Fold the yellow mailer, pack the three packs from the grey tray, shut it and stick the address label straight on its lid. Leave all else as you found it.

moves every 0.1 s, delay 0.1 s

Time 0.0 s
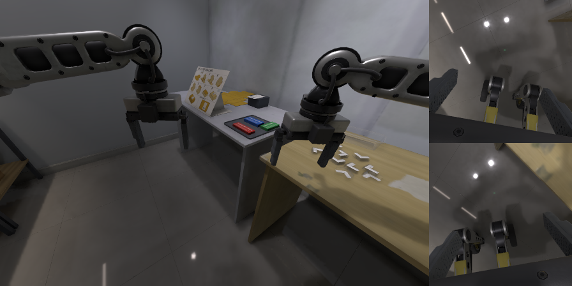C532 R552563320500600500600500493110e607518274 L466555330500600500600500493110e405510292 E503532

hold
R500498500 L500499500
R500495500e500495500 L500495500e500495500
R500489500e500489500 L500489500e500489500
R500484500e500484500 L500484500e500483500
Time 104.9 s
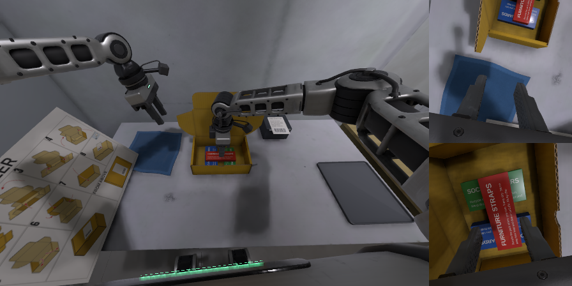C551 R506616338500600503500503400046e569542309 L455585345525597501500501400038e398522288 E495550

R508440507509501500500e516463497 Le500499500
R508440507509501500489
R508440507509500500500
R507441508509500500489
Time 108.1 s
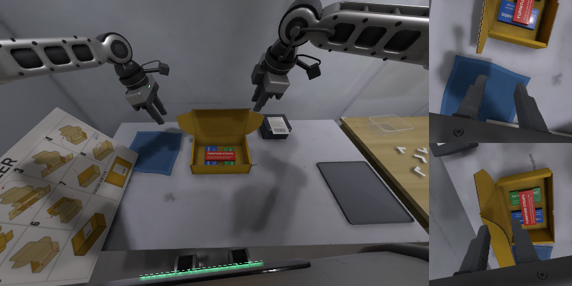C551 R532571344489597521499521402029e599519294 L455585346525597501500501400038e398522288 E495550

R532534525487498507500 L521503527499500501500
R523539522488499507500 L520502525
R512526513493499504500 L513501515500500501500
R503509504
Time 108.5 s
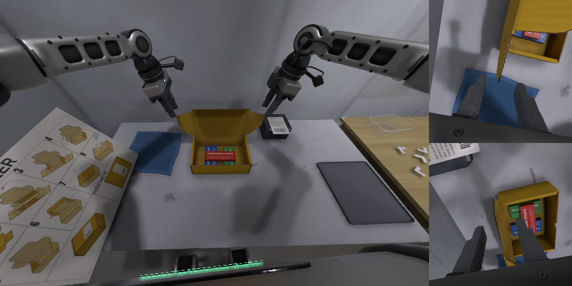C551 R547585355476597500499500400040e601528294 L464586356525597499500499400038e411524295 E495550

hold
hold
hold
R501500501
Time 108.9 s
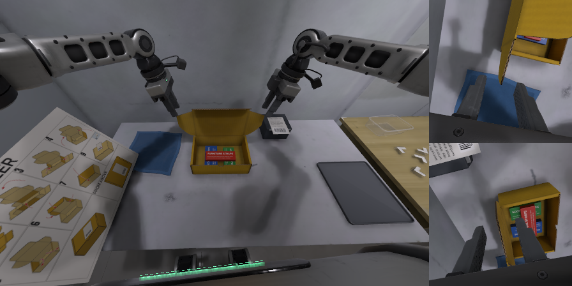C551 R547586355476597500500500400040e600529295 L464586357524597500500500400038e413525296 E495550

R498508501500501500500 L502509500500501500500
R493524503500502500500 L505524500500502500500
R492528503500503500478 L506528500500502500480
R496515501 L504516500
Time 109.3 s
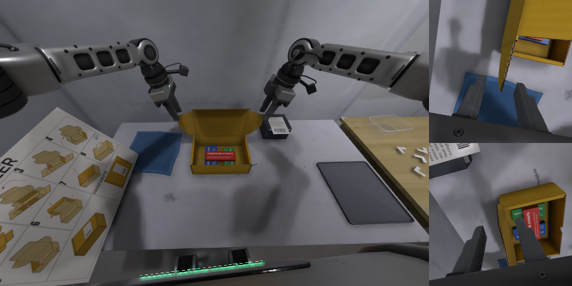C551 R545593356476597500498500400040e599531296 L465592357524597499498500400038e413527297 E495550

R500503500500500500460 L502504500501500500469
R500500500
R499501500500500500500 L500500500
hold
R499501496500509500500 L501500496500490500500e494494497
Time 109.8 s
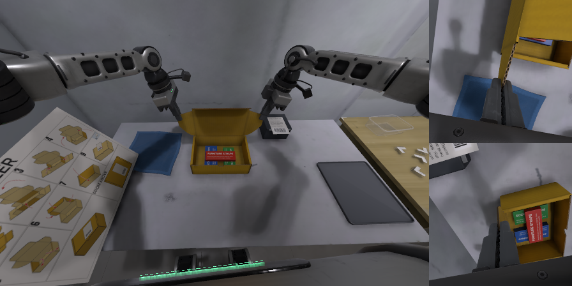C551 R545595356476597500497500400002e598533296 L466595357524597500498500400002e414529297 E495550

R498501489500526500500 L502500488500474500500e485488493
R495501483500538500500 L505500483500462500500e482484490
R492501482500542500500e512492490 L508500482499457500500e488483492
R489501483500543500500e506492495 L511500482499456500500e497482496
